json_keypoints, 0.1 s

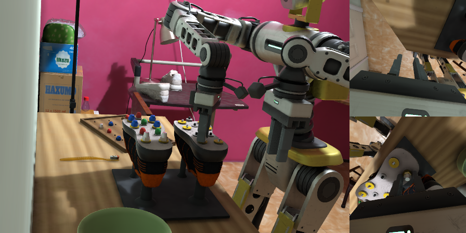R 364 100 991, 0 -1 -100, 64 77 0, 27. L 330 359 1047, 0 0 -100, -14 -99 0, 30. Base. Camera 892 1043 1350, -41 -87 -28, -91 39 12
{"right": {"points": [364.2, 100.7, 1110.5, 349.4, 82.0, 990.6, 379.4, 118.2, 990.5]}, "left": {"points": [330.0, 359.2, 1167.1, 326.5, 333.8, 1047.1, 333.6, 383.8, 1047.0]}, "base": [0.0, 0.0, 0.000]}

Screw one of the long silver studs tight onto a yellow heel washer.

{"right": {"points": [363.9, 100.3, 1109.5, 360.0, 76.8, 989.6, 368.6, 123.0, 989.4]}, "left": {"points": [329.9, 359.1, 1167.0, 326.5, 333.8, 1047.1, 333.6, 383.7, 1047.0]}, "base": [-0.1, 0.0, 0.000]}
